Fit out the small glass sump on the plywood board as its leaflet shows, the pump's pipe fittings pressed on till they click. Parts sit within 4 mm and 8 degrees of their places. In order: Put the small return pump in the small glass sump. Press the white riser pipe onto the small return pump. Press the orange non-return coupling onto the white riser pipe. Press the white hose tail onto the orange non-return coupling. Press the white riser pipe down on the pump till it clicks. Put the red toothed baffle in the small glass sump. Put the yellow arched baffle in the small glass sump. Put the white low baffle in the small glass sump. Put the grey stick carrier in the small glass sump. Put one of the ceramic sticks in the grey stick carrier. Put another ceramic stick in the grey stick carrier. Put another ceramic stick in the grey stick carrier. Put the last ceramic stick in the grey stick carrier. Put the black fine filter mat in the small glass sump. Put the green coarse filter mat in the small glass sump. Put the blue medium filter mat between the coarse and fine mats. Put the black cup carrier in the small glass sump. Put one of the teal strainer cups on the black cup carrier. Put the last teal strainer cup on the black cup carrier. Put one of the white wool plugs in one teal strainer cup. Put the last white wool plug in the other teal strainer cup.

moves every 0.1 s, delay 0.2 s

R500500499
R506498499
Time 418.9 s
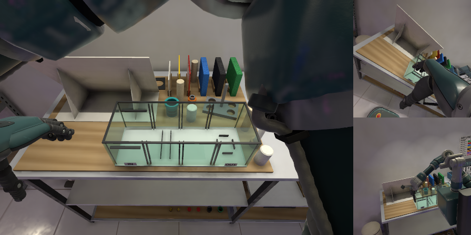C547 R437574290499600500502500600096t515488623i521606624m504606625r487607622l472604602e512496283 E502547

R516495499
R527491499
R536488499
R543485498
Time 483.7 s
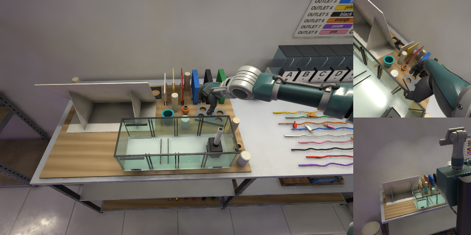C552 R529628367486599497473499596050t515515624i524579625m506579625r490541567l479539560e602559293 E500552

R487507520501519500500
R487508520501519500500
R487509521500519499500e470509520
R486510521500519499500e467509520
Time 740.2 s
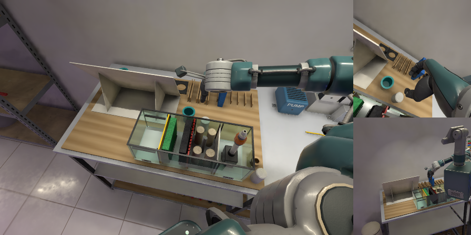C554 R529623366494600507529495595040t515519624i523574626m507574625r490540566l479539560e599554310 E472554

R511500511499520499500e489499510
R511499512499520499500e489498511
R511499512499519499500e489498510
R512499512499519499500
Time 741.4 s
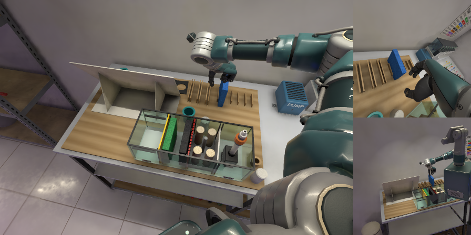C554 R545623383501600505591497541040t515519624i523574626m507574625r490540566l479539560e585553322 E472554

R514501515499519500500
R515504515499519500500
R515506516500519500500
R514510514500518501500
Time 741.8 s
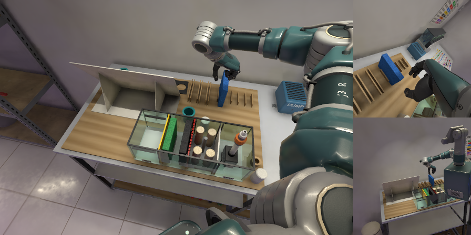C554 R551623390501600502599499513040t515519624i523574626m507574625r490540566l479539560e578553326 E472554

R511513511500516501500
R508515507500514500500
R504516504500511500500
R502514501500507500500
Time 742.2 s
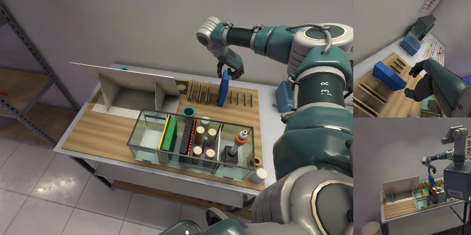C555 R557628396500600501599500488040t515519624i523574626m507574625r490540566l479539560e571557330 E472554

R501511499
R500507498
R499503498
hold
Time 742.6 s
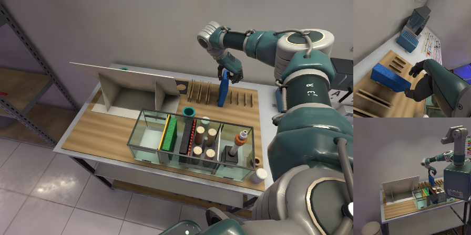C555 R558634397500600501598500479040t515519624i523574626m507574625r490540566l479539560e568560331 E472554

R499500498
R500500498
hold
hold
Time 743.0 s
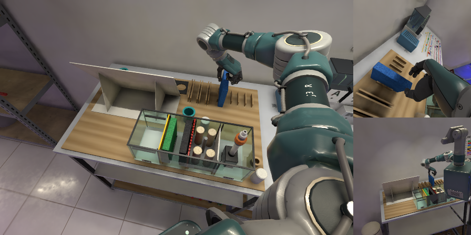C555 R558635397500600501598500479040t515519624i523574626m507574625r490540566l479539560e568560331 E472554

hold
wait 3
R501501504
R503504510499500500500
R505507516
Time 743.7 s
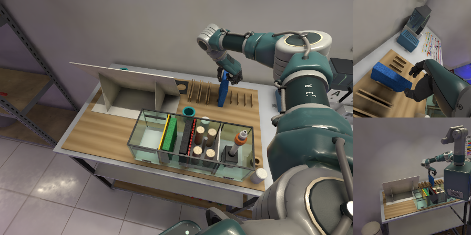C554 R558635398500600501598500479040t515519624i523574626m507574625r490540566l479539560e567561331 E472554

R505510518
R504511514
R502510509
R501507505
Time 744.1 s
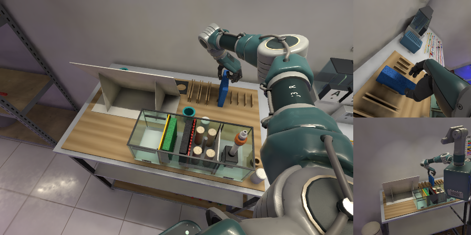C555 R560640404500600499598500479040t515519624i523574626m507574625r490540566l479539560e558565333 E472554

R500504502
R500502499
hold
R500499498
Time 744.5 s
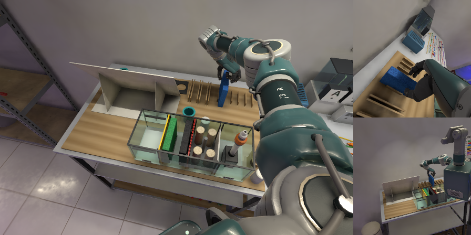C555 R561642407500600500598500479040t515519624i523574626m507574625r490540566l479539560e554568334 E472554

Rt500502500i500497500m500497500
Rt500505500i500495500m500495500
Ri500495500
Rt500504500i500495500m500495500
Rt500503500i500495500m500495500
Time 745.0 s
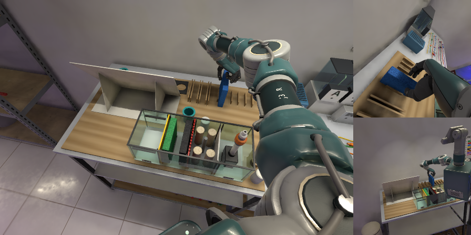C555 R561642407500600500598500479033t515523624i523570626m507571625r490540566l479539560e554568334 E472554

Rt500503500i500494500m500495500
Rt500503500i500494500m500495500
Rt500499500i500499500m500495500
Rt499500500i500498499m499500500
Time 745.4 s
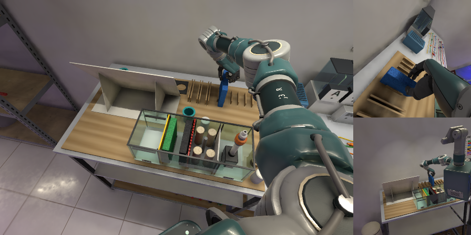C555 R561642407500600500598500479024t515525624i524564626m507565625r490540566l479539560e554568334 E472554

Rt500506499i500496499m499499499r500500499l500500499
Rt501511498i499495499m500498499r500500497l500500497
Rt501513497i499494498m500495498l501500497
Rr500500497
